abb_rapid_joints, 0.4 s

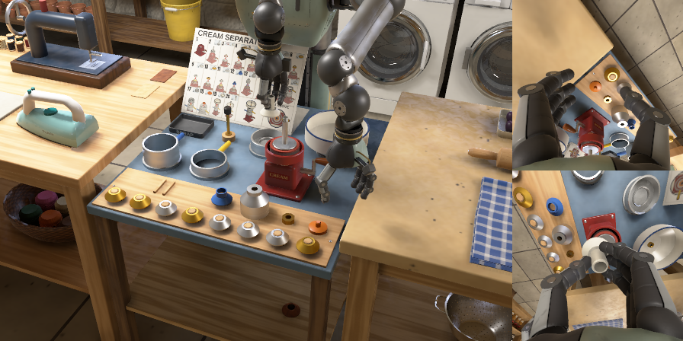R joints 122 -6 -108 86 -71 36 7, 465 99 280, -6 0 -100, -99 8 6, 18, tips 0 -17 144, 23 12 145, 0 19 147, -23 12 145. L joints 110 23 -140 50 -68 40 -110, 686 363 204, 0 0 -100, 69 -73 -1, 69, tips 0 44 145, 23 -43 147, 0 -43 147, -23 -43 147. Torso joints 682. Base. Camera 1735 573 1010, -76 -31 -58, -37 93 -1
T_ROB_R: MoveAbsJ [121.7,-5.8,-108.0,86.2,-70.7,36.1,7.4], vmax, fine, tool0;
T_ROB_R: g_MoveTo 18.5;
T_ROB_R: Set_thumb [0.0,-17.2,144.3];
T_ROB_R: Set_index [23.0,11.6,144.9];
T_ROB_R: Set_middle [0.0,19.0,147.2];
T_ROB_R: Set_ring [-23.0,11.9,145.5];
T_ROB_L: MoveAbsJ [110.0,22.9,-139.7,50.2,-68.5,40.0,-109.8], vmax, fine, tool0;
T_ROB_L: g_MoveTo 69.4;
T_ROB_L: Set_thumb [0.0,44.4,145.2];
T_ROB_L: Set_index [23.0,-42.7,146.9];
T_ROB_L: Set_middle [0.0,-42.7,146.9];
T_ROB_L: Set_ring [-23.0,-42.7,146.9];
Set_torso [682.3];
Set_base [0.0,0.0,0.0];

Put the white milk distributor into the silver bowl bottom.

T_ROB_R: MoveAbsJ [120.8,-9.9,-105.5,85.3,-70.8,35.3,11.5], vmax, fine, tool0;
T_ROB_R: g_MoveTo 3.6;
T_ROB_R: Set_thumb [0.0,-11.2,142.3];
T_ROB_R: Set_index [23.0,11.3,144.7];
T_ROB_R: Set_middle [0.0,10.0,144.1];
T_ROB_R: Set_ring [-23.0,11.8,145.5];
T_ROB_L: MoveAbsJ [110.0,22.8,-139.7,50.1,-68.5,40.0,-109.7], vmax, fine, tool0;
T_ROB_L: g_MoveTo 70.0;
T_ROB_L: Set_thumb [0.0,44.8,145.3];
T_ROB_L: Set_index [23.0,-43.0,146.9];
T_ROB_L: Set_middle [0.0,-43.0,146.9];
T_ROB_L: Set_ring [-23.0,-43.0,146.9];
Set_base [0.1,0.1,0.0];
